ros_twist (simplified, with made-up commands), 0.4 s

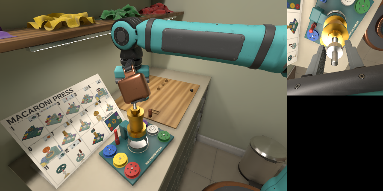R 585 21 267, 1 0 -100, -89 -46 -1, 38. Camera 337 404 559, 41 -75 -52, -89 -46 -4

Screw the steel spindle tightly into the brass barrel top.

twist: {linear: {x: 0.001, y: 0.001, z: 0.000}, angular: {x: 0.00, y: 0.00, z: 1.56}}
gripper: {position: 0.038}
